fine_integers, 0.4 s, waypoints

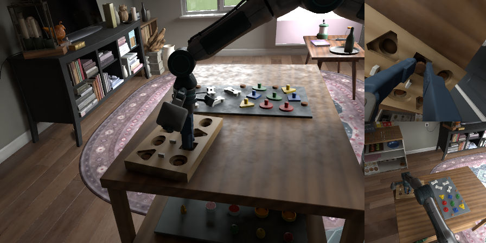R 717 210 49, -2 14 -99, -16 98 14, 22. Base. Camera 483 920 529, 29 -83 -47, -96 -28 -8
71741,21016,4903,2583,-31135,-2165,2218,0,0,0

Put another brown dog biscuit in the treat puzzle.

71681,20844,4939,2582,-31143,-2171,1995,8,9,0
